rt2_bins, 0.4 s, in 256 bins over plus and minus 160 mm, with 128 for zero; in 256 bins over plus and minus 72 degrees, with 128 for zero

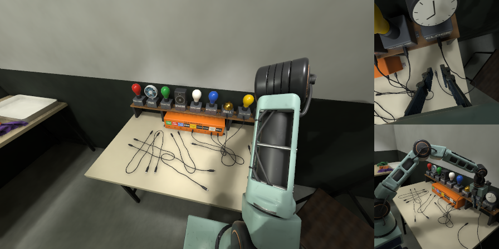R 626 -188 1000, 18 0 -98, 0 -100 0, 26. Base. Camera 0 151 1513, 72 14 -68, 19 -98 0

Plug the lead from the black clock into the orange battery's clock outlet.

0 93 143 62 127 128 129 208 128 128 128
